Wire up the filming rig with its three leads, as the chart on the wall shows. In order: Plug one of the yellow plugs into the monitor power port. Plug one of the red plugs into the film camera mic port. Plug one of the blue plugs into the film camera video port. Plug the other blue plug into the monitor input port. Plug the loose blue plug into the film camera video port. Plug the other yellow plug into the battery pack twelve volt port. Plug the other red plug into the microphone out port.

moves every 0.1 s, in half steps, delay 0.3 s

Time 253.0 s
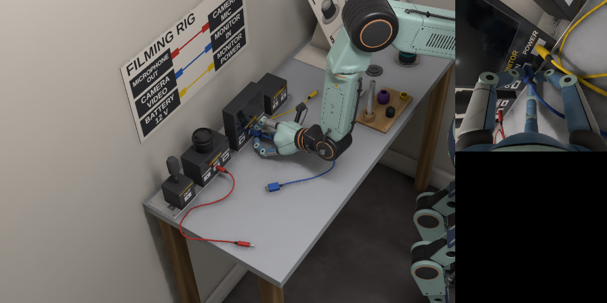C547 R493819562426539555531592477030t500476646i518513646m480511646e558710535

R503492498496500493500m501500500
R507484496492500488500t500499499i502500499m500500499
R510474493486500483500i500500499
R515468490485500481500t500495500i503502499m496502500
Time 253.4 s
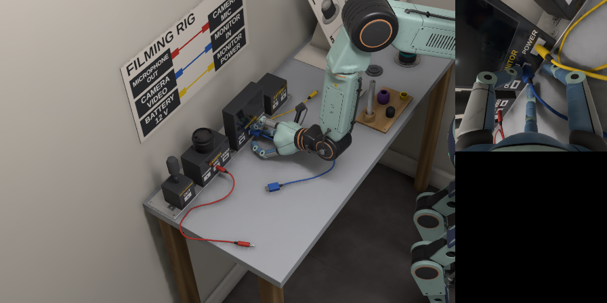C547 R493819561426540554532592476038t500475647i528514648m478513647e558708535

R523462480491496487500t500495500i502502499
R531462464496490493500i502502499
R545466438499480496500i499501500m498501500
R559472412501470497500i497500500
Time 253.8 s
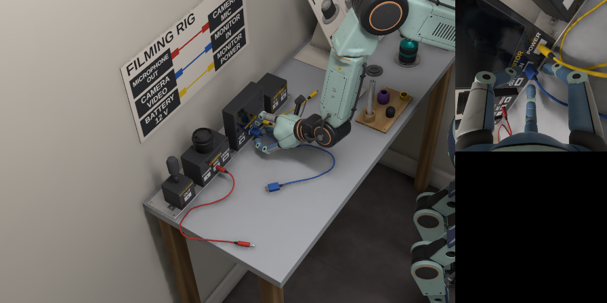C547 R497812558431554549544584469044t500471647i529515647m476514647e565696536

R564482394501464497500
R557496389499462496500
R547508388498462497500
R536518396496466498500
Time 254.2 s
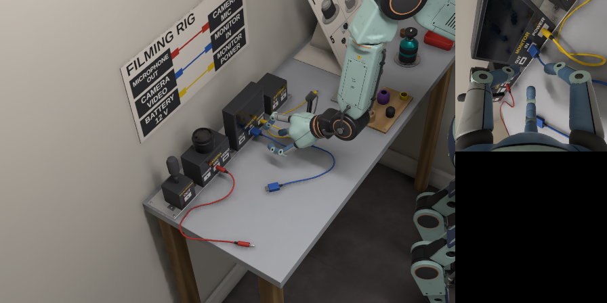C547 R509806540424556534551583478045t500470646i528516647m474515647e573687529

R512526424497478499500
R489530455497488499500
R487520480
R494508494
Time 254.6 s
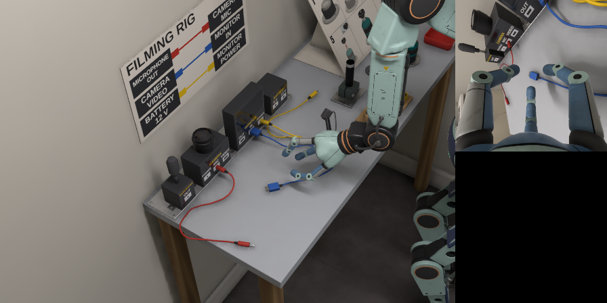C547 R516809519419557516556582490045t500470646i527516646m474515647e574688520

hold
R500500500
R496504501
R470518513
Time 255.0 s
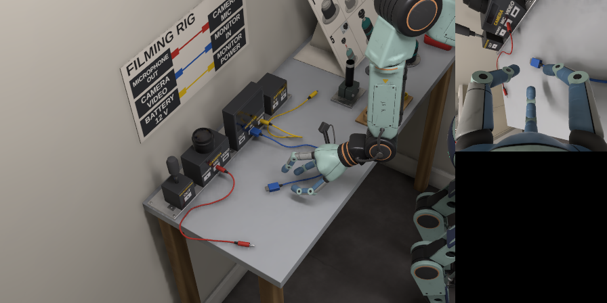C547 R514812516419558513557582490045t500470646i527516646m474515647e573690519

R445534523
R445538518
R458532506
R472522502
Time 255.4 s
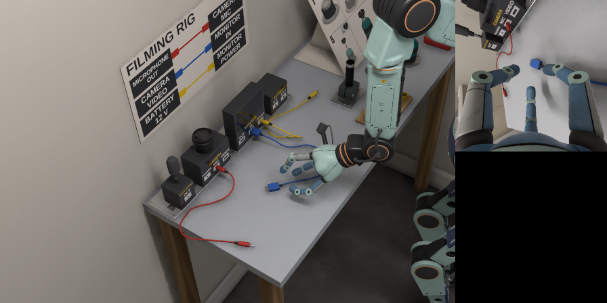C547 R510815518419558514557582490045t500470646i527516646m474515647e569694521

R482512505m501499500
R487506516500502500500t500504499i495497499m506497498
R489504527t500509497i489494496m512494495
R491502533500504500500t500516494i481489491m520489490
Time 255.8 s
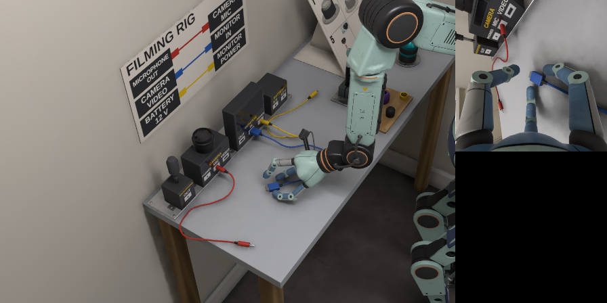C547 R501821520419558514557582490045t500470646i527515646m474515647e565700523

R495500535500506500500t500516494i481489491m519489491
R498500533500506500500t500494503i506504504m492505504
R501500530500508500500t500489505i508508505m491509505
R504500524501510502500i509510505m489511505
